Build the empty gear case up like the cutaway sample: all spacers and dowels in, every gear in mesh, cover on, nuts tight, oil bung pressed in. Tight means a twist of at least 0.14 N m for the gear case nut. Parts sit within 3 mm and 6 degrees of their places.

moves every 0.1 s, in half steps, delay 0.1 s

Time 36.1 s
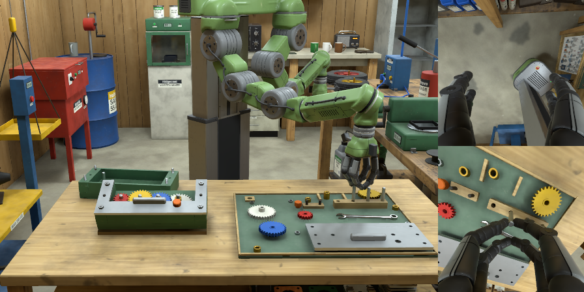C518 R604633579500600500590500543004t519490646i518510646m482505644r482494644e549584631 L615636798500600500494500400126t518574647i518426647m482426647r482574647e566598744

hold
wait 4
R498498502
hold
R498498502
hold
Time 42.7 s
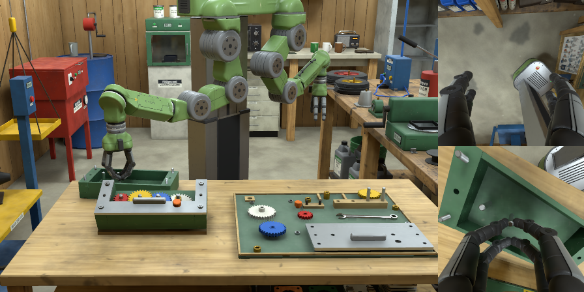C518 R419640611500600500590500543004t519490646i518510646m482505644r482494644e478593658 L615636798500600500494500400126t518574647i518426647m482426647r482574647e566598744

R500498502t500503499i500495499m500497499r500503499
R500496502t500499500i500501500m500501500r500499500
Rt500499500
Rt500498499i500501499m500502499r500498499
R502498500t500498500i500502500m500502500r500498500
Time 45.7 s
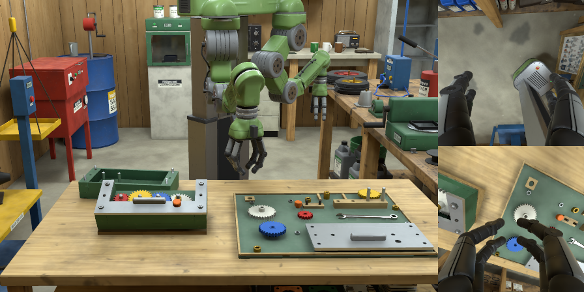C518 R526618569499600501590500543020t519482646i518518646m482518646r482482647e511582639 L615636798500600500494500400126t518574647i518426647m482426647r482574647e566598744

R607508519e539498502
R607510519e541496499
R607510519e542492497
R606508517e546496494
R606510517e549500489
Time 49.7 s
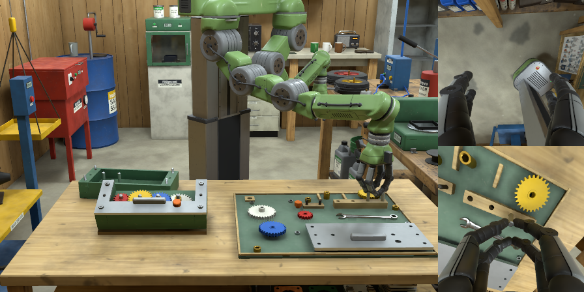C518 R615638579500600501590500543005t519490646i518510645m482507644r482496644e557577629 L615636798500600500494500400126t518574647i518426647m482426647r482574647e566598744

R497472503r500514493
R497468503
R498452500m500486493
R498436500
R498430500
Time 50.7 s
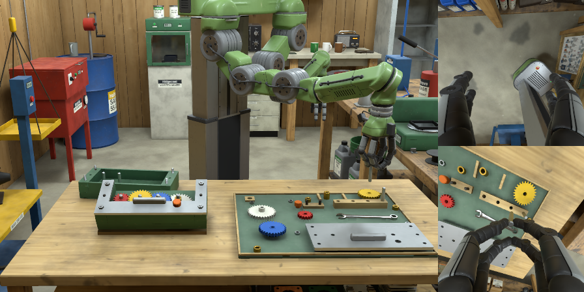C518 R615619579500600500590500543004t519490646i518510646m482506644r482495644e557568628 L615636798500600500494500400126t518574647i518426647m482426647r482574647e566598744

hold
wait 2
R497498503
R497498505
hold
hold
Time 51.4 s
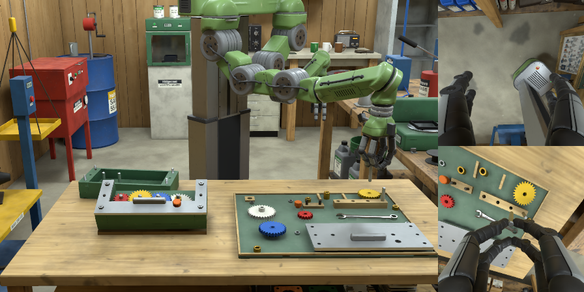C518 R615619579500600501590500543004t519490646i518510646m482506644r482495644e557568628 L615636798500600500494500400126t518574647i518426647m482426647r482574647e566598744

hold
R496498501 B498499500
B495496500
B490491500
B484486500
B478482500
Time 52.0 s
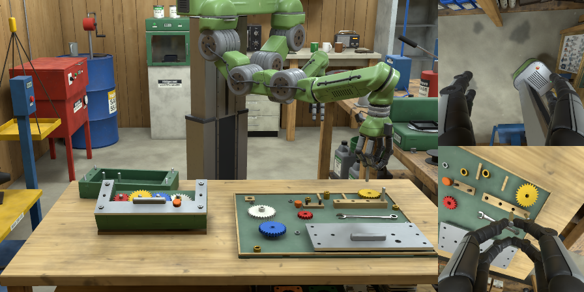C518 R611619579499600500590500543004t519490646i518510646m482506644r482495644e552568629 L610637799499600500494500400126t518574647i518426647m482426647r482574647e561598744

B474478500
B469473500
B464469500
B460466500
B457464500
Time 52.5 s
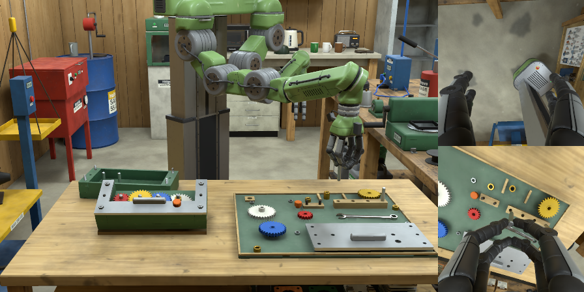C518 R586619581500600501590500543004t519490646i518510646m482506644r482495644e528568630 L586636800500600500494500400126t518574647i518426647m482426647r482574647e537598746

B454461500
B452458500
B449456500
B447455500
B446455500
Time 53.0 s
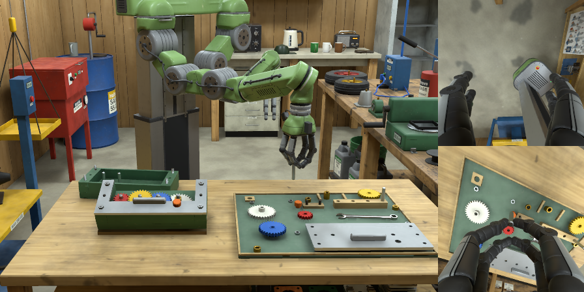C518 R554619583500600501590500543004t519490646i518510646m482506644r482495644e500568632 L554636802500600500495500400126t518574647i518426647m482426647r482574647e509598748

B446454500
B446454500
B447454500
Rt500513494 B448455500
B450457500
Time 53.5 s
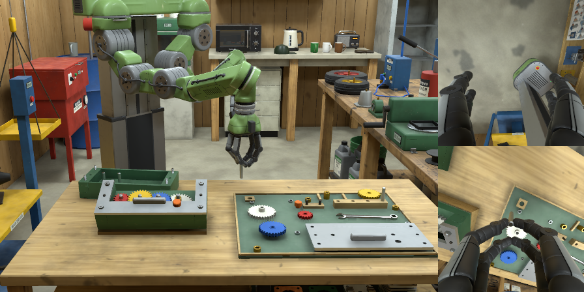C518 R515618585500600501590500543004t519490646i518510646m482506644r482495644e461568635 L515636805500600500495500400126t518574647i518426647m482426647r482574647e470598750

B452459500
R500498502 B454461500
B458464500
B462468500
B466471500
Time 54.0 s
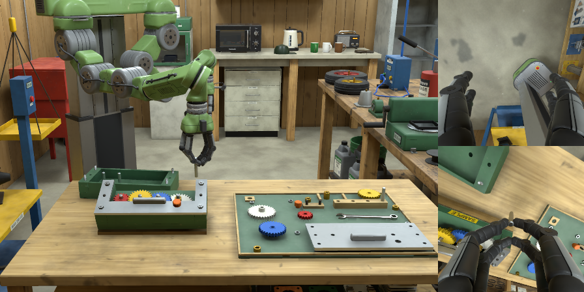C518 R479618587500600501590500543004t519490646i518510646m482506644r482495644e422568637 L479636807500600500495500400126t518574647i518426647m482426647r482574647e431598753

B470474500
B475478500
B480483500
B485488500
B490492500
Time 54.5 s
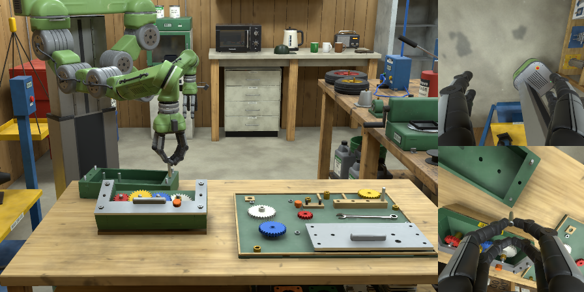C518 R462618588500600501590500543004t519490646i518510646m482506644r482495644e405568638 L462636808500600500494500400126t518574647i518426647m482426647r482574647e414598754

hold
hold
hold
hold
hold
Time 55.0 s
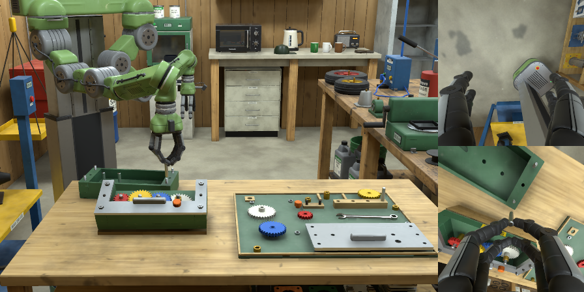C518 R462619589500600501590500543004t519490646i518510646m482506644r482495644e404568638 L462636808500600500494500400126t518574647i518426647m482426647r482574647e412598754

hold
hold
hold
hold
E501500
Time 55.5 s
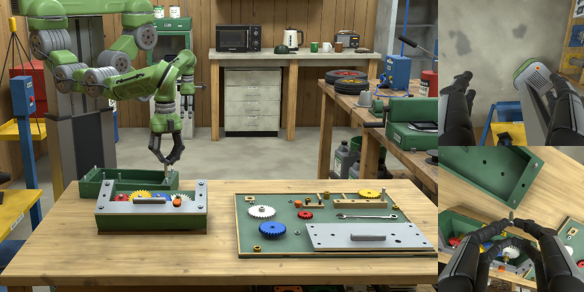C518 R461618589500600501590500543004t519490646i518510646m482506644r482495644e404568638 L461636808500600500495500400126t518574647i518426647m482426647r482574647e413598754

E515496
E542490
E576481
E607473
E627468
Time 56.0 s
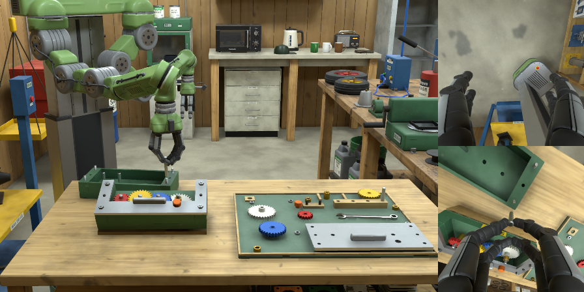C518 R461618589500600501590500543004t519490646i518510646m482506644r482495644e404568638 L461636808500600500494500400126t518574647i518426647m482426647r482574647e413598754

E634466
Rm500487493r500513493 E626468
Rm500488493r500512493 E603474
Ri500483493 E569483
Rm500489494
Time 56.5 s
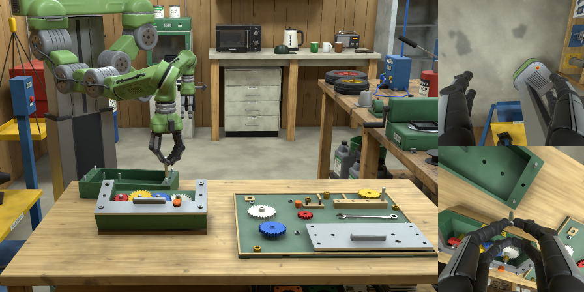C518 R462618589500600501590500543004t519490646i518511646m482506644r482495644e404568638 L461636808500600500494500400126t518574647i518426647m482426647r482574647e413598754

hold
Ri500482492m500490494r500511493
hold
Rr500510494
Rm500491495
Rr500509494
R482496511m500490495r500510494
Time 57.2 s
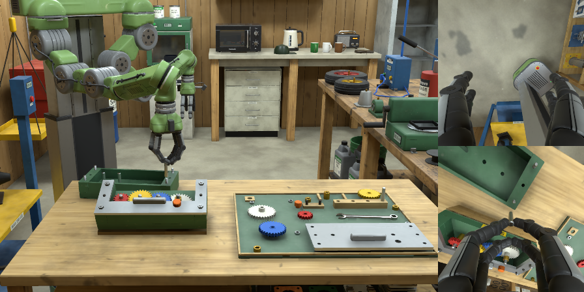C518 R462618589500600501590500543004t519490646i518511646m482507643r482496643e404568638 L461636808500600500494500400126t518574647i518426647m482426647r482574647e413598754

R460492526m500489495r500511495
R439492542
R421492553m500489495r500512495
R413496559m500488495
R411502560r500513494
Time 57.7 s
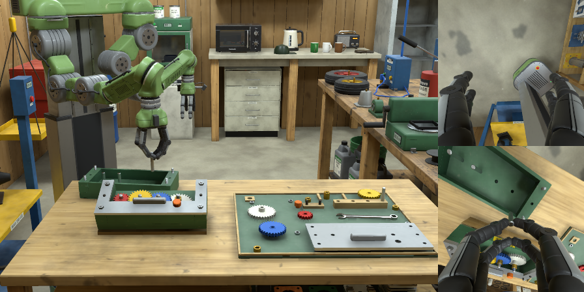C518 R447617598501600500590499543004t519490646i518511646m482507643r482496643e394576646 L461636808500600500495500400126t518574647i518426647m482426647r482574647e413598754

R422506551
R440506537m500487495
R463504523r500512494
R485502511500500503500r500514494
hold
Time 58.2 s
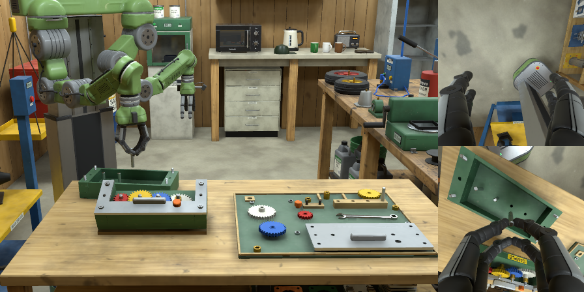C518 R432618609501600499590500543004t519490646i518511646m482506644r482495644e378582658 L461636808500600500495500400126t518574647i518426647m482426647r482574647e413598754

R499500501501500501500
hold
R496514502e495490506 Le500502500
R497538503
R500554503
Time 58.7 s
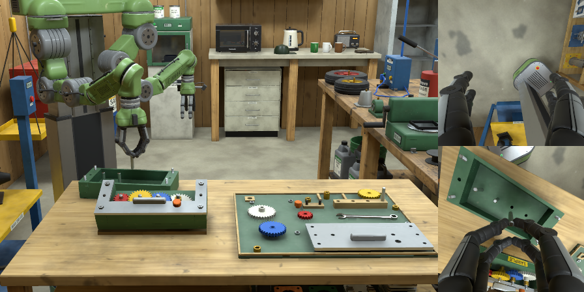C518 R432622609500600500590500543004t519490646i518511646m482507644r482496644e377582659 L461636808500600500495500400126t518574647i518426647m482426647r482574647e413598754

R500560503
R499552501
R499538501
R497526503500500500500
R497518503
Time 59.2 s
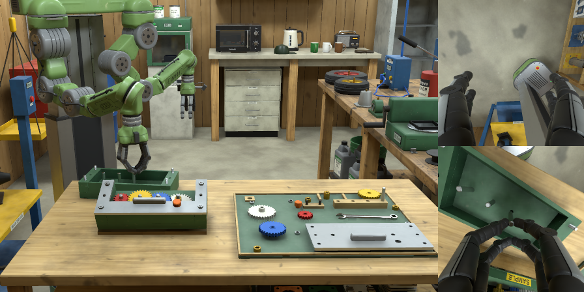C518 R432634609500600500590500543004t519490646i518511646m482507644r482496644e377589660 L461636808500600500495500400126t518574647i518426647m482426647r482574647e413598754

R497514500
R497516500
R499516501
R499516501
R497508500
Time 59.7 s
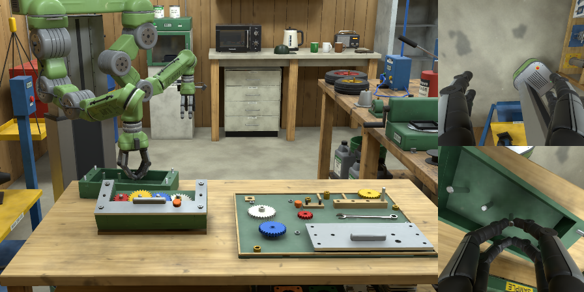C518 R432639610499600500590500543004t519490646i518511646m482507644r482496644e377592660 L461636808500600500495500400126t518574647i518426647m482426647r482574647e413598754

R497502500
hold
hold
hold
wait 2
R499500499
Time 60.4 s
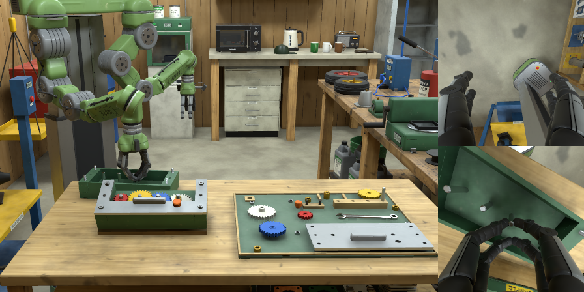C518 R432640609500600500590500543004t519490646i518511646m482507644r482496644e376593660 L461636808500600500495500400126t518574647i518426647m482426647r482574647e413598754

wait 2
Rt500511495r500513493
Rt500505498i500491497m500494497r500506497
R499498501t500499500i500500501m500500501r500500501
Ri500501500m500501500r500499500
Rt500499500i500502500m500501500r500499500
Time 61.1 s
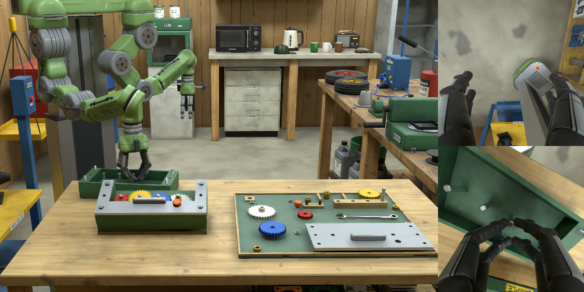C518 R432640609500600500590500543007t519489646i518512647m482508645r482494645e377593660 L461636808500600500494500400126t518574647i518426647m482426647r482574647e413598754

Rt500499499i500502499m500502499r500498499
R497496500t500497500i500503500m500503500r500497500
R497480500t500494500i500505500m500506501r500491501
R499464501i500504500m500507501r500491501
R499458501m500506501r500492501
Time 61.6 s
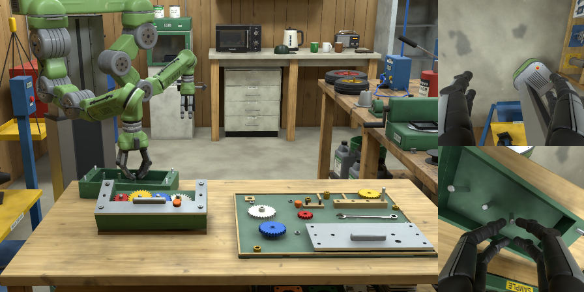C518 R432636609500600500590500543018t519483646i518517647m482514645r482487646e377591660 L461636808500600500495500400126t518574647i518426647m482426647r482574647e413598754

R499462501m500504501
R497476500
hold
hold
hold
B501501500
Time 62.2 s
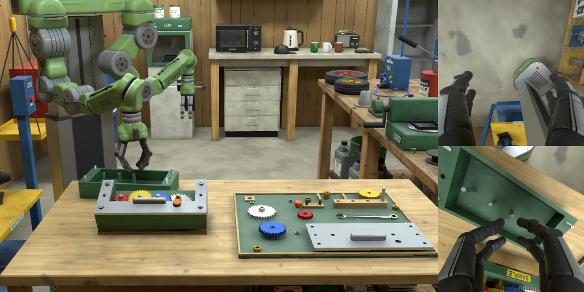C518 R432631609500600500590500543020t519482646i518518646m482517646r482483646e377588659 L461636808500600500495500400126t518574647i518426647m482426647r482574647e413598754

B505504500
B511508500
R504500501 B517512500
B522516500
B527520500
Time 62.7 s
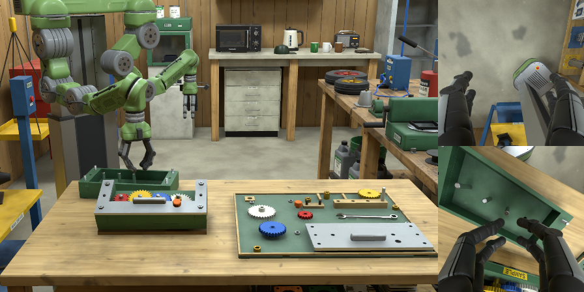C518 R438631609500600500590500543020t519482646i518518646m482517646r482483646e386588658 L467636807500600500494500400126t518574647i518426647m482426647r482574647e421598753

B533524500
B537527500
B541530500
B545533500
B548535500
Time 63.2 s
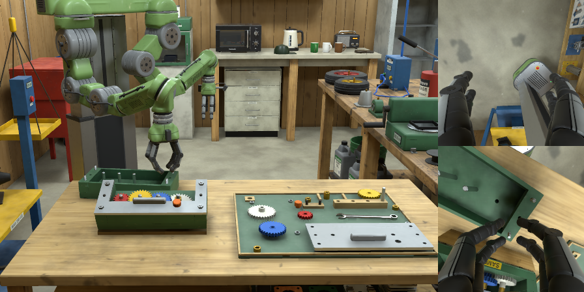C518 R463631605500600500590500543020t519482646i518518646m482517646r482483646e412588655 L492636804500600500495500400126t518574647i518426647m482426647r482574647e447598749

B551537500
B554539500
B556541500
B556542500
B557542500
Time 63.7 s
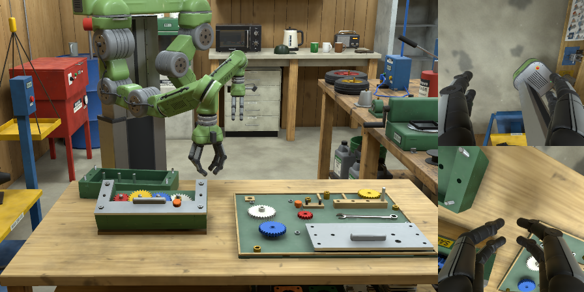C518 R495631600500600500590500543020t519482646i518518646m482517646r482483646e441588650 L524636799500600500494500400126t518574647i518426647m482426647r482574647e476598745

B558542500
B557541500
B556541500
B554540500
B552538500
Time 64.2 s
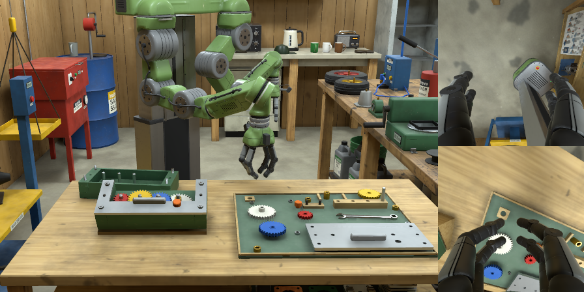C518 R538631595499600500590500543020t519482646i518518646m482517646r482483646e487588644 L567636793500600500495500400126t518574647i518426647m482426647r482574647e522598739

B549536500
B547534500
B543532500
B539529500
B534525500
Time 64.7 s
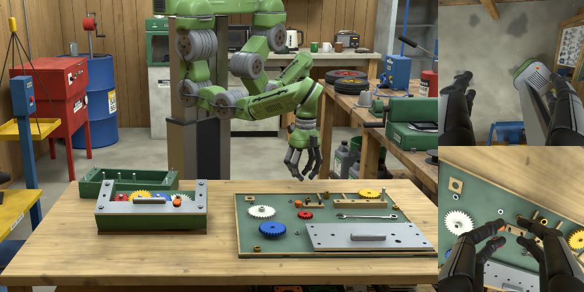C518 R570631590499600500590500543020t519482646i518518646m482517646r482483646e517588640 L599636789500600500495500400126t518574647i518426647m482426647r482574647e552598735

B530521500
B525518500
B519514500
B513510500
B508506500
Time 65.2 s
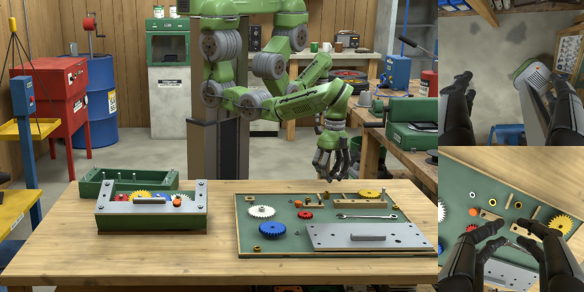C518 R586631588499600500590500543020t519482646i518518646m482517646r482483646e531588638 L615636787500600500494500400126t518574647i518426647m482426647r482574647e566598733

hold
hold
hold
E489503
E464509
